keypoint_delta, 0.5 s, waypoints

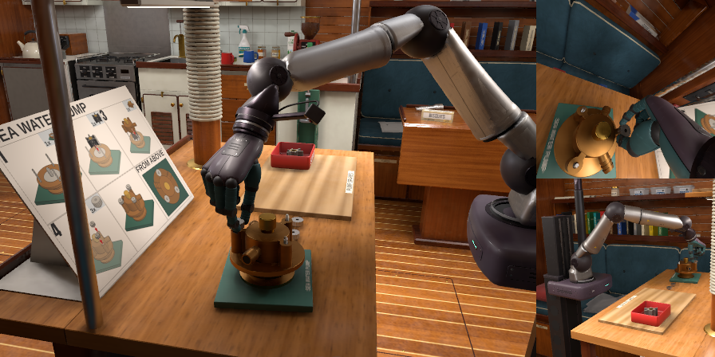R -46 321 647, 1 100 0, -55 0 -83, 6, tips 14 31 124, 21 61 125, 6 43 66, -10 40 59, -22 40 54. Base. Camera 432, 0 36 93, 100 -1 0

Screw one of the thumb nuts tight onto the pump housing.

R495499504506501510489500486t501491500i497512501m500500506r500500503l500500503 B500500500
